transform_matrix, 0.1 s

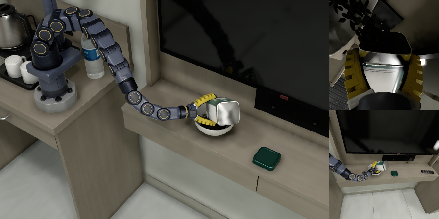R 620 151 133, 66 74 -12, -32 42 85, 64. Camera 1220 -882 1226, -45 58 -67, 81 58 -4
matrix: -0.682 -0.320 0.658 0.620 0.518 0.424 0.743 0.151 -0.516 0.847 -0.123 0.133; gripper: 0.064

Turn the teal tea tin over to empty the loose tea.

matrix: -0.645 -0.389 0.658 0.616 0.467 0.481 0.742 0.155 -0.605 0.786 -0.129 0.131; gripper: 0.054
